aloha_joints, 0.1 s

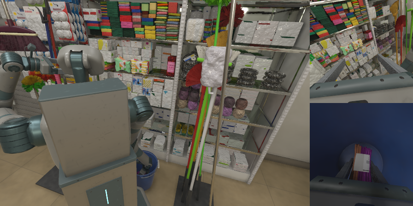R joints 31 -4 129 49 157 44 -143, 336 -357 45, 23 15 -96, 55 -83 0, 61. L joints 75 25 -16 139 -93 81 23, 424 17 1118, 31 -92 -22, -94 -27 -18, 128. Torso joints 455. Camera -537 21 1347, 78 -43 -46, -47 -88 4
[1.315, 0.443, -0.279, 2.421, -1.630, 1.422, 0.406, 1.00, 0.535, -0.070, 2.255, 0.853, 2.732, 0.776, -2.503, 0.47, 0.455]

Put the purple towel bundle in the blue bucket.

[1.318, 0.442, -0.280, 2.418, -1.630, 1.422, 0.406, 1.00, 0.515, -0.057, 2.255, 0.792, 2.715, 0.720, -2.473, 0.78, 0.454]
